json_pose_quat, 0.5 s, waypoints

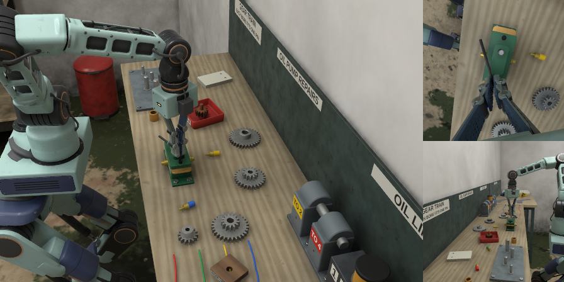R 374 -112 99, 0 0 -100, 81 59 0, 4. Base. Camera 387 -1051 814, 6 80 -60, 100 -8 0
{"arm": {"position": [0.374, -0.112, 0.099], "rotation": [0.003, -0.454, -0.891, -0.001], "gripper": 0.004}, "base": [0.000, 0.000, 0.000]}

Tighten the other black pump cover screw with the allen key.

{"arm": {"position": [0.377, -0.111, 0.099], "rotation": [0.001, -0.588, -0.809, 0.002], "gripper": 0.000}}
